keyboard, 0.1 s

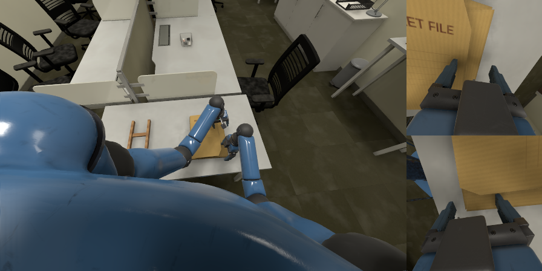R 132 767 299, -28 96 -8, -12 4 99, 94. L 113 746 473, 20 98 5, 98 -20 8, 76. Base. Camera 808, 0 88 47, 100 0 0

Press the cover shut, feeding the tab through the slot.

L> f2
